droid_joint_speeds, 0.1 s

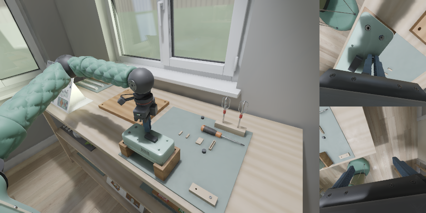R joints -3 118 22 115 -58 93 -148, 564 -478 317, 0 0 -100, 0 -100 0, 110. L joints 104 38 -89 125 104 -91 -157, 571 51 138, 0 1 -100, 90 44 0, 8. Torso joints 453. Base. Camera 263 -336 553, 60 59 -54, 67 -74 -7

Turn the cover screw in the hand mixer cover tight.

[0.00, 0.00, 0.00, 0.00, 0.00, 0.00, 0.00, 0.00, 0.05, 0.01, -0.05, 0.02, 0.02, 0.04, 1.23, 0.79, 0.000, 0.000, 0.000, 0.00]
